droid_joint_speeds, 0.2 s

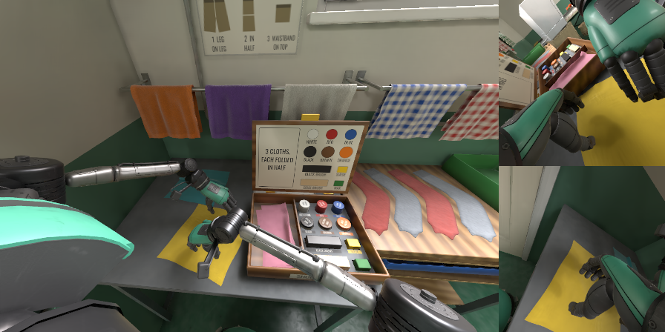R joints 51 -8 -87 81 52 -54 -9, 261 282 55, 2 1 -100, -7 100 1, 59, tips 15 10 125, 21 84 126, 4 84 126, -13 84 122, -28 87 110. L joints 60 74 -84 90 124 -53 -86, 406 321 50, -1 -3 -100, -18 98 -3, 60, tips 15 -10 125, 21 -84 126, 4 -84 125, -12 -85 122, -27 -87 109. Torso joints 324. Base. Head 26 35. Camera 102 37 593, 70 36 -62, 44 -90 -2

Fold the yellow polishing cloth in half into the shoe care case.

[0.00, 0.02, 0.00, 0.02, 0.00, 0.00, 0.00, 0.38, 0.000, 0.000, 0.000, 0.000, 0.000, 0.000, 0.000, 0.000, 0.000, 0.000, 0.000, 0.000, 0.000, 0.000, 0.000, 0.08, -0.30, 0.03, -0.07, -0.20, -0.06, 0.19, 0.38, 0.000, 0.000, 0.000, 0.000, 0.000, 0.000, 0.000, 0.000, 0.000, 0.000, 0.000, 0.000, 0.000, 0.000, 0.000, 0.000, -0.009, 0.042, 0.14, 0.00, 0.00]
